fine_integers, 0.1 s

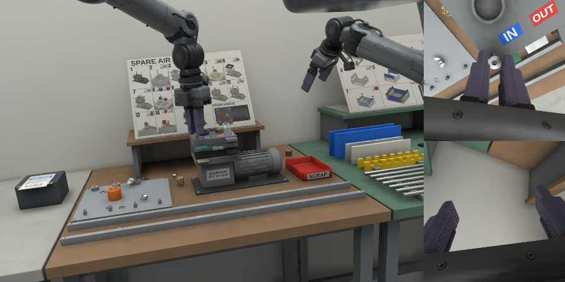R 416 -288 1135, 60 -8 -79, -17 96 -23, 94. L 405 190 1054, 0 -1 -100, -90 -43 0, 17. Base. Camera -491 621 1268, 85 -46 -24, -49 -87 -9
41643,-28788,113506,-3155,24818,-2187,9400,40471,18955,105400,26547,-16677,136,1671,0,0,0

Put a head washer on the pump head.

41636,-28786,113500,-3154,24819,-2187,9400,40474,19005,104791,26537,-16676,157,1090,6,12,0
